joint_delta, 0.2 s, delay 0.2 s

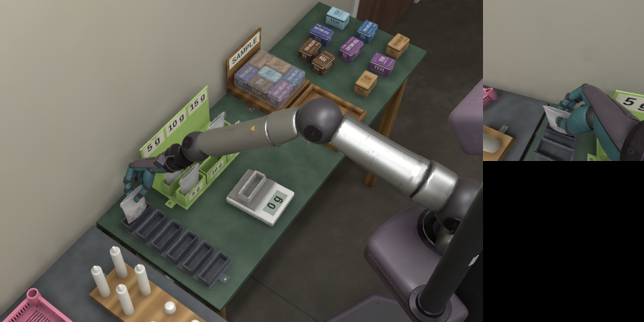R joints -34 74 11 51 -126 -16 153, 597 564 117, -25 56 -79, 91 41 0, 6, tips 15 36 124, 23 57 125, 7 57 125, -10 40 62, -21 39 56. Torso joints 758. Base. Camera -320 757 1497, 51 -29 -81, -49 -87 0

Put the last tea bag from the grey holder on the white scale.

R569342555704548529416494t500507498i500498499m500495498r500501496l500501497 B500500500
